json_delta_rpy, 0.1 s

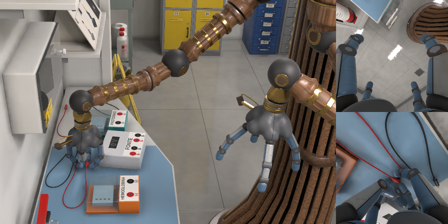R 823 -15 23, -1 -4 -100, -27 -96 4, 0, tips 0 34 121, 20 0 179, 0 44 180, -20 0 179. L 372 455 318, 9 -5 -99, -31 -95 2, 195, tips 0 110 179, 110 0 179, 0 -110 179, -110 0 179. Base. Camera 927 1428 1127, -24 -82 -52, -97 26 3

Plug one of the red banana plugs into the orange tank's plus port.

{"right": {"position": {"x": -0.2, "y": -0.6, "z": -0.9}}}
